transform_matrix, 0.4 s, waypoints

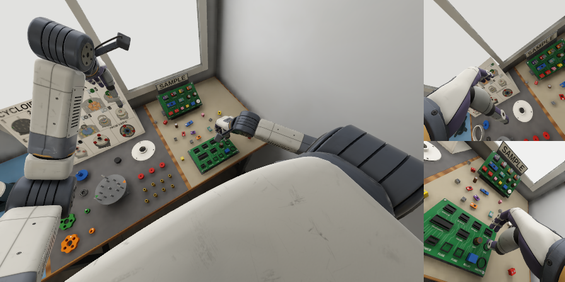R 419 -289 75, 0 0 -100, 100 -1 0, 26, tips 15 26 124, 24 67 125, 7 67 125, -10 40 66, -22 39 59. L 609 19 335, 0 0 -100, -100 0 0, 96, tips 15 12 123, 21 -106 124, 4 -106 125, -13 -107 122, -28 -104 102. Base. Camera 107 -36 690, 44 -27 -86, -53 -85 0
right matrix: 0.006 1.000 0.002 0.419 1.000 -0.006 -0.003 -0.289 -0.003 0.002 -1.000 0.075; gripper: 0.026; thumb: 0.015 0.026 0.124; index: 0.024 0.067 0.125; middle: 0.007 0.067 0.125; ring: -0.010 0.040 0.066; little: -0.022 0.039 0.059
left matrix: 0.000 -1.000 0.001 0.609 -1.000 0.000 0.000 0.019 0.000 -0.001 -1.000 0.335; gripper: 0.096; thumb: 0.015 0.012 0.123; index: 0.021 -0.106 0.124; middle: 0.004 -0.106 0.125; ring: -0.013 -0.107 0.122; little: -0.028 -0.104 0.102
base: 0.000 0.000 0.000

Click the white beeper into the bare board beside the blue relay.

right matrix: 0.006 1.000 0.000 0.527 1.000 -0.006 -0.003 -0.379 -0.003 0.000 -1.000 0.064; little: -0.021 0.039 0.059
left matrix: 0.000 -1.000 0.000 0.610 -1.000 0.000 0.000 0.019 0.000 0.000 -1.000 0.335
